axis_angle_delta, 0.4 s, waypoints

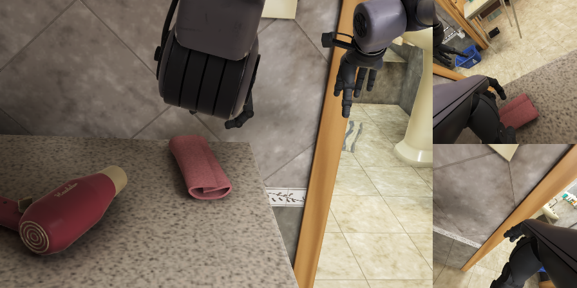R 620 57 106, 0 0 -100, 100 0 0, 96, tips 15 -12 123, 26 105 124, 5 106 125, -16 106 122, -40 102 103. L 381 306 133, -16 36 -92, -38 84 39, 34, tips 15 -13 112, 24 -80 114, 5 -43 74, -11 -40 66, -27 -37 59. Camera -462 206 506, 89 9 -44, 14 -99 8

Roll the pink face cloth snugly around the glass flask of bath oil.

right position: 0.0 0.0 0.0; rotation: -0.38 -0.83 -0.40 0.1
left position: -1.8 -0.4 0.8; rotation: -0.90 0.12 0.41 1.2; gripper: 3.5; thumb: 0.0 0.0 0.1; index: 0.0 0.0 0.0; middle: 0.0 0.0 -0.1; ring: 0.0 0.0 0.0; little: -0.1 0.0 0.0
